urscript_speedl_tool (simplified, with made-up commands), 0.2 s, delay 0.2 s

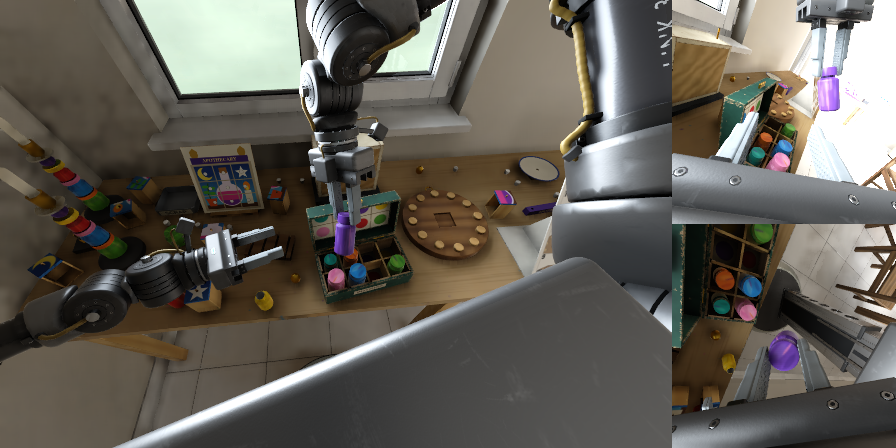R 20 357 276, 13 88 -45, 69 -41 -60, 32. L -130 426 259, 90 8 42, 43 -24 -87, 58. Base. Head -20 54. Camera 659, 0 81 58, 100 0 0

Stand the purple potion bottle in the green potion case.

right: speedl(in_tool([0.000, 0.000, 0.000, 0.00, 0.00, 0.00]), a=5)
right: rq_move(252)
left: speedl(in_tool([0.000, 0.000, 0.000, 0.00, 0.00, 0.00]), a=5)
left: rq_move(121)
set_base([0.002, 0.000, -0.09])
set_head([0.00, 0.00])
